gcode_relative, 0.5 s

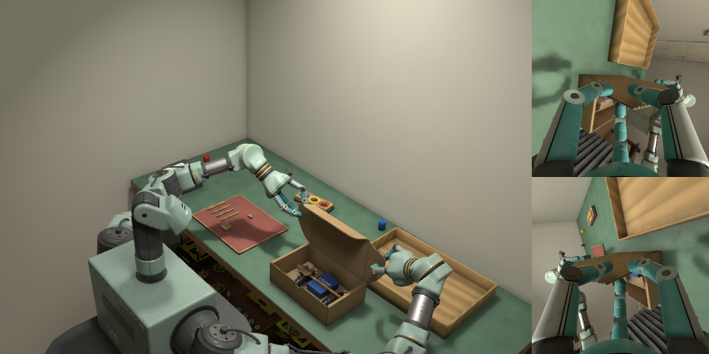R 639 -182 975, 28 77 -57, -64 -29 -71, 26, tips 0 -21 146, 18 10 146, -18 10 147. L 641 161 975, 28 -77 -57, 64 -30 71, 25, tips 0 21 147, 18 -11 146, -18 -10 146. Base. Camera -423 -902 2016, 56 65 -52, 77 -64 2

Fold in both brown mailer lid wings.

T1 G91 G1 X0.0 Y-0.8 Z-0.5 A-0.5 B0.2 C0.0 S9.7
T1 M100 (thumb) 0.0 7.4 1.0
T1 M100 (index) -6.4 -3.0 1.0
T1 M100 (middle) 9.3 -4.8 0.1
T2 G91 G1 X0.0 Y0.0 Z0.0 A0.0 B0.0 C0.0 S9.1
T2 M100 (thumb) 0.0 -9.3 -0.1
T2 M100 (index) -6.7 4.6 0.1
T2 M100 (middle) 7.2 3.7 0.1
